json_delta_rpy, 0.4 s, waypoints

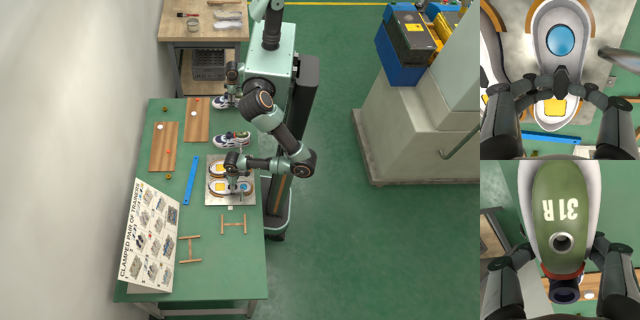R 247 -294 920, 0 0 -100, -9 100 0, 55, tips 0 -37 145, 12 35 146, -12 36 146. L 150 268 902, 0 0 -100, -18 98 0, 19, tips 0 19 129, 12 -16 130, -12 -16 130. Base. Camera 23 1017 2323, 7 -54 -84, -99 -15 2

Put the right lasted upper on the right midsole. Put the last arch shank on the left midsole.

{"right": {"position": {"x": -0.1, "y": 0.4, "z": 1.3}, "grip": 0.32, "thumb": {"thumb_x": 0.0, "thumb_y": 25.2, "thumb_z": -6.1}, "index": {"index_x": 0.0, "index_y": -19.0, "index_z": -4.0}, "middle": {"middle_x": 0.0, "middle_y": -19.8, "middle_z": -3.8}}, "left": {"position": {"x": -0.9, "y": -0.4, "z": -8.8}, "rotation": {"roll": -0.1, "pitch": -0.1, "yaw": 0.0}, "grip": 0.03, "thumb": {"thumb_x": 0.0, "thumb_y": -1.9, "thumb_z": -1.4}, "index": {"index_x": 0.0, "index_y": 1.9, "index_z": -0.6}, "middle": {"middle_x": 0.0, "middle_y": 2.0, "middle_z": -0.7}}, "base": {"forward": -0.2, "left": 0.1, "turn_left": 0.0}}
